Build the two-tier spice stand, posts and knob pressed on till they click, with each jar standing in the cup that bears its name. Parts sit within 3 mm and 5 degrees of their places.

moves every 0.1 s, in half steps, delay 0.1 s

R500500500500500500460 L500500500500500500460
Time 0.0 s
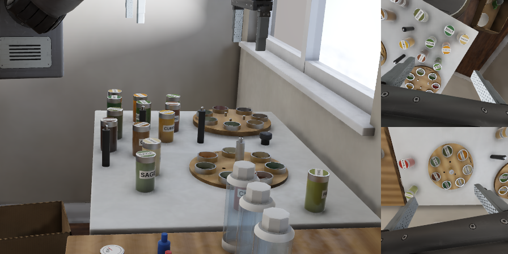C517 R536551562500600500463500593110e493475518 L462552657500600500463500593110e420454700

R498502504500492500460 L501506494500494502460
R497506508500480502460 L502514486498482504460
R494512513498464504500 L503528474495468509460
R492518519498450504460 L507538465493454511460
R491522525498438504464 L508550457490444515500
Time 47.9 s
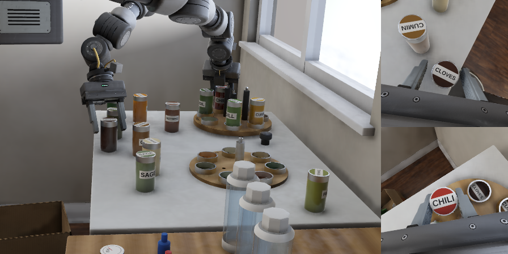C517 R531611690510583555598500481045e502530597 L454616593526583450411500455064e466535682

hold
hold
hold
hold
R500496500 L500496500
R500480500 L504480502
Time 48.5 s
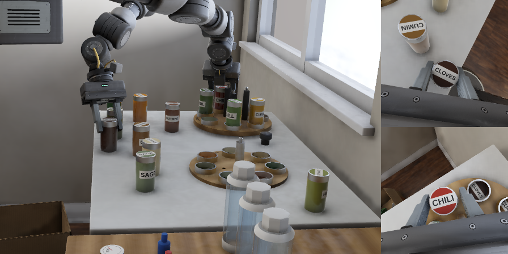C517 R531611690510583555598500481056e502530598 L454616593526583450411500455043e466535682

R500460498 L509462509500498500500
R503434488 L527452526500494500500
R505422474500502500508 L547448544500492500500
R515432443 L567452561500488500500
R523456412498502500500 L576454572500486500500
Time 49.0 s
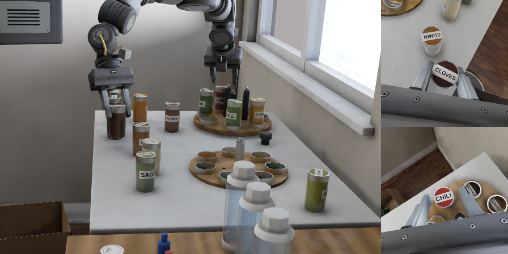C517 R532597685511583555598500480060e508520589 L463605601528583452413500450043e467523690

R530480389496502501500 L581456575500484500500e482444578
R531492383 L583456575500484500500e478444576
R531500381498504502500 L583456575500484500500e477450572
R531502381496504501500 L581458577500486500500e474454565
R529506385 L581462577500486500500e473460557
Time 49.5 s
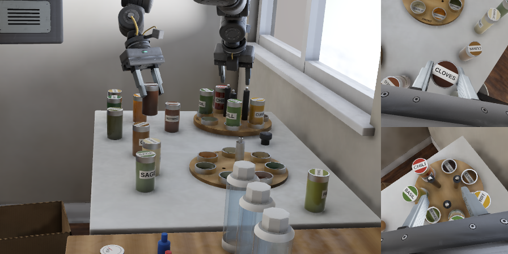C517 R540594656512584553597500477064e517516562 L483594620534583456421500439043e461510708

R531506385496502501500 L585464579500484498500e471466553
R531510385 L585470579500484498500e472472547
R531508385498504502500 L583476579500484500500
R531508383498504502500 L583478579500484500500
R531508383496504501500 L586478582500482500500
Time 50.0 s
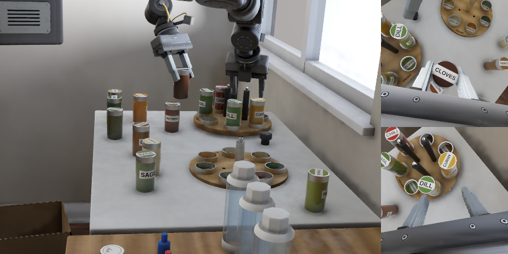C517 R548596627513585550597500475064e518515537 L505587640540583460430500429043e454504720

R531508385 L585478579500482498500
R531508385496502499500 L584478581500482498500
R531508385496504501500e482490423 L584478581500484498500e495488507
R529510385e479490429 L584480581500484500500e498488502
R531508383498504502500 L584482581500484500500e505492493
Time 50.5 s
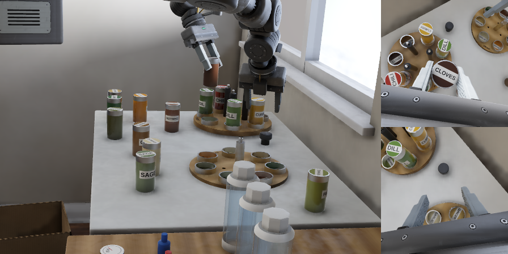C517 R555598598514587548596500472064e513513517 L526582660545583466441500420043e452501723

R531510381496504501500 L584490581500484500500
R533508383 L586498581500484498500
R531510385496502499500 L581514577500484498500
R531510385496504499500 L565548563502486500500
R531508385 L545580544502490500500
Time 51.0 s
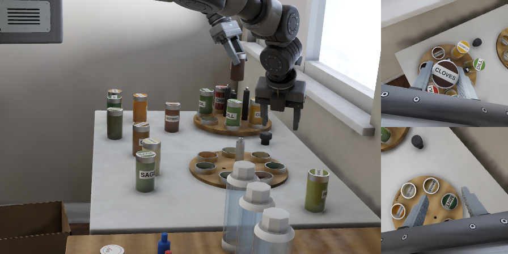C517 R563600569515588545595500470064e507513503 L546584679549583473452500412043e456506718

R531508383498504502500 L530600530500492500500
R531508383496504501500 L523592523
R531508385 L516572516500496498500
R528508387496502501500 L509552509
R526508392498504502500 L503528504
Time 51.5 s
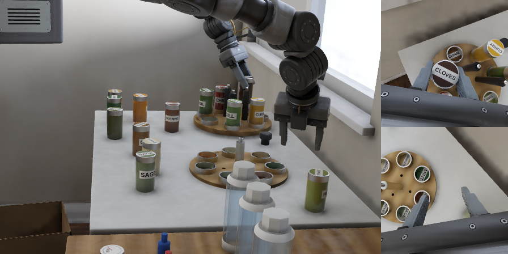C517 R570603540515589542595500468064e503514496 L552604685551583475456500410043e459521711

R524506406498504500500
R519506426498502500500 L500500500
R515502447
R507500473
R503500490498502500500
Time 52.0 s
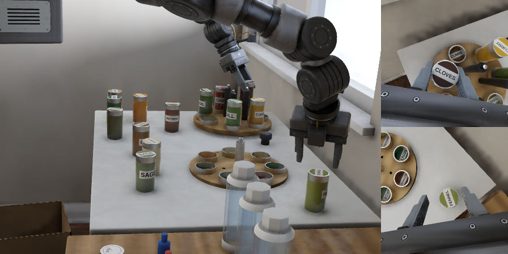C517 R575604523515590541594500466064e504515497 L552606685551582475456500410043e460523710

hold
hold
hold
R503524504 L498504502
R505548507 L498512502
R503560506 L500522502
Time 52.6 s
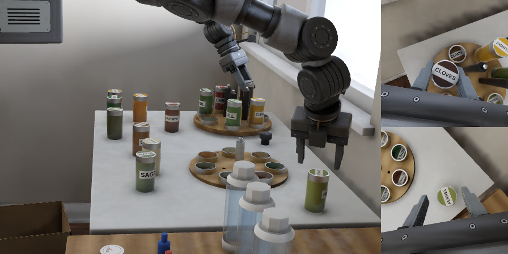C517 R575607523515590541594500465064e505518500 L552606685551582475455500410043e459523710

R504550501 L500526500
R500532498 L500520500
R498516498 L498514500
R498504502
hold
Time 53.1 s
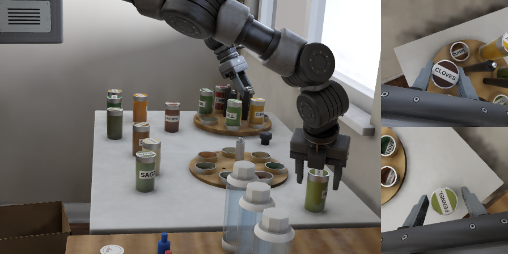C517 R576616523515590541594500465064e506524502 L552611685551582475455500410043e460527708

hold
R500500500500500500471 L500500500500500500513
hold
hold
hold
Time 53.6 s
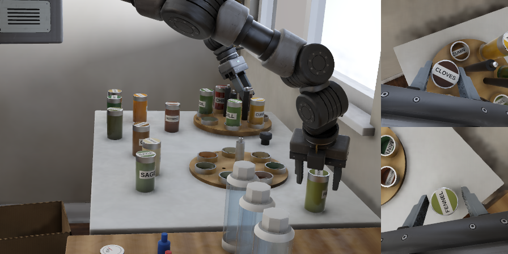C517 R576616524515590541594500465051e506524502 L552611685551583475456500410056e460527708

hold
hold
R500496502 L500496500
R497482506 L500480500
R492464517 L498458500
R483456542 L495432495
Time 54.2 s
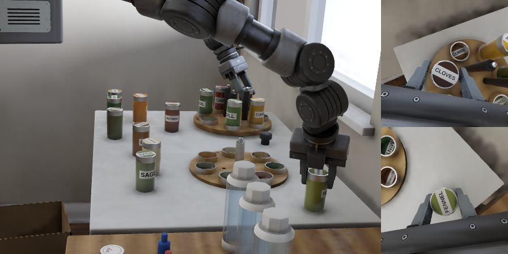C517 R575614524515590541594500465043e505521500 L552609685551582475455500410056e459524710

R469460569 L486418486500502500508
R462466592 L467428458500506500500
R457472603e496476487 L446452433500510502500
R454474607e502476498 L433480411500514502500e491466523
R454476607e505484507 L429494406500514500500
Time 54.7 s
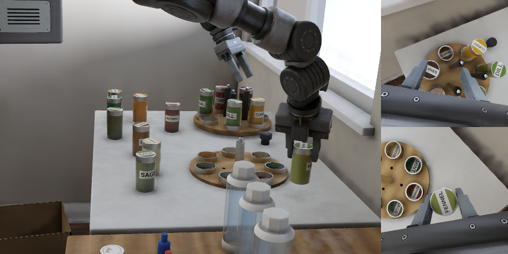C517 R567606544515590540594500465043e503514496 L544594675549583473452500413064e457512717

R456474609e510492515 L425504404500514500500
R454476611e517492524 L424508402500514500500
R454476611 L424510402500514500500
R454476609 L425512404500514502500
R454476611 L425514404500514502500
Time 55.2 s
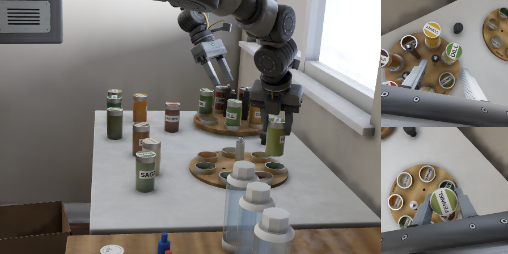C517 R556600571515590541594500465043e507512503 L526595651546583468442501419064e457511716

R454476609 L425514404500514500500
R454476609 L425514404498514500500
R454476609e527486570 L426512402498514500500e522510456
R454476609 L425512404500514502500
R454476609 L425512404500514500500
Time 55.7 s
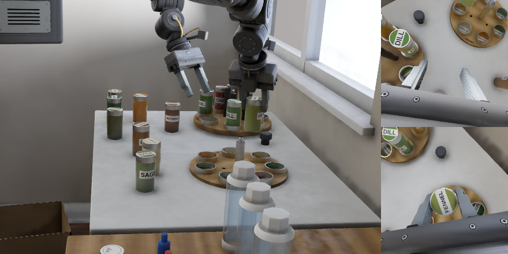C517 R545594599515590541594500465043e514510519 L507598627542582462433500426064e462513706

R454474609 L424512402500514500500
R456474609 L423512404500514500500
R454476609 L425512404500514500500
R454478609e509484602 L427512406500514500500e520516420
R454482609e503484605 L431512411500512502500e516512417
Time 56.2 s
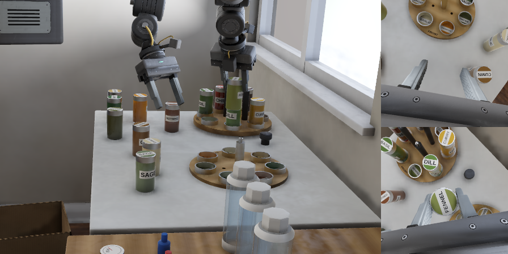C517 R534589626515590541594500465043e518507542 L489602603537583457424500435064e468518688

R456490607 L439510424500510500500e512512425
R457516599 L451508439500508500500e509512443
R463546586 L465504457500506500500e505508458
R474572565 L481502475500504500500e501504474
R483580542
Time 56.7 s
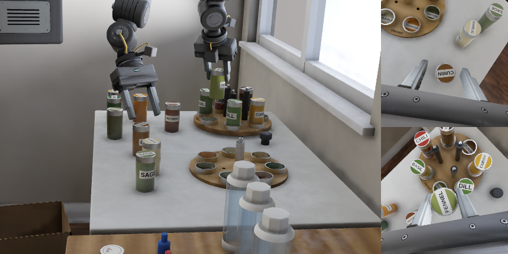C517 R524593651515590540594500465043e516512566 L476603587534583455420500441064e469521674

R489570523
R492552515
R497526508
R498510504
hold
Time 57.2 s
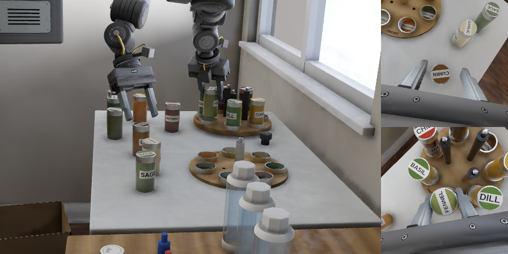C517 R521606656515590541594500465043e515520571 L476604587533583455419500441064e469521674

hold
hold
R502502498 L502524500
R502508498 L504548502
R502518498 L504558502
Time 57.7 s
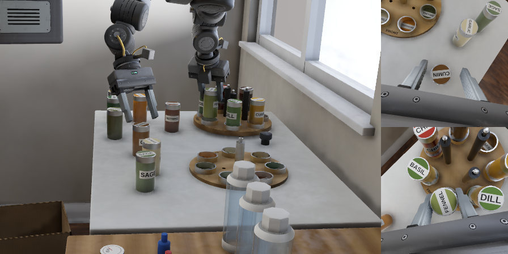C517 R522607656515590541594500465043e515520570 L476608587533583455419500441064e469525675

R500524500 L504548502
R498522500 L500532500
R500518498 L498518500
hold
R500502500
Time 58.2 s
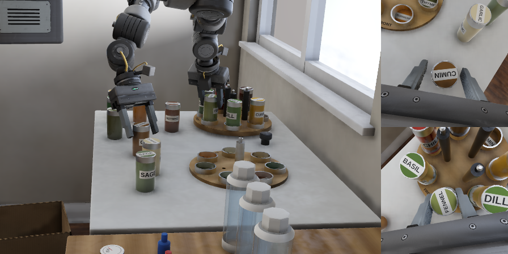C517 R522611656515590541594500465043e514524571 L477616587533583455419500441064e468531675

L500500500
R498500500500500500513 L500500500500500500471
hold
hold
hold
hold
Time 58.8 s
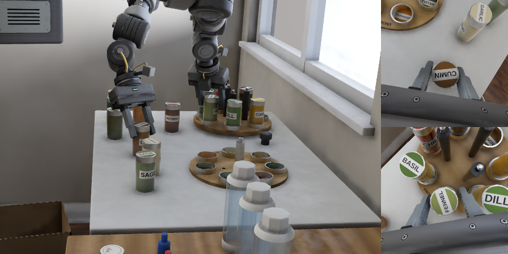C517 R522611656515590541594500465056e514524571 L477616587533583455419500441043e468531675

hold
R500488500
R500468500
R500442500
R500420500
R505418478500504500492
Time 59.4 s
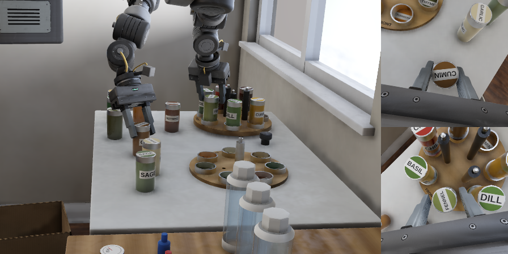C517 R522604655515590541594500465056e515517569 L477616587533583455419500441043e468531675

R511434443500510500500
R520464408500516500500 L502490502
R524492388500520500500e512486403 L505472505
R525512382500520502500e507496398 L520458517500494500500
R523518380500522502500 L542452538500488500500
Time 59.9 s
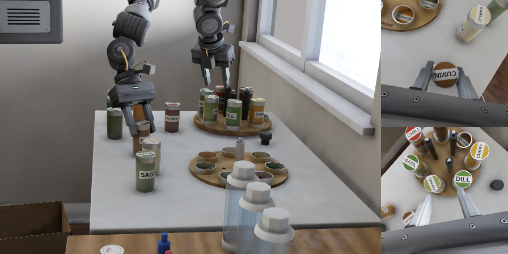C517 R526593637520590539589500455048e518511549 L477612588534583455419500441043e468527677

R523520382498522500500 L559454558500484500500
R523522380498522500500 L576456572500482500500
R525520380500520500500 L583458579500478500500e495454558
R523520380500520500500 L583460579500478500500e493456556
R523518382500520500500 L581460577500478500500e490460549
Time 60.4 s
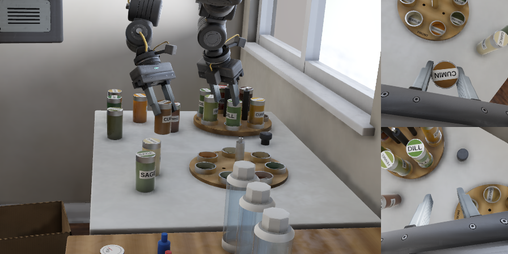C517 R532598607527590535580500439048e515514523 L494602604540583460429500429043e467516690

R523518380500522500500 L585458579500478500500e488466549
R523518386500520500500 L583460579500478500500e489466541
R521518394500518500500 L582460581500478498500e489468537
R517514413500516500500 L583460579500478498500e488466531
R512510435500512500500 L583460579500478500500e491476525
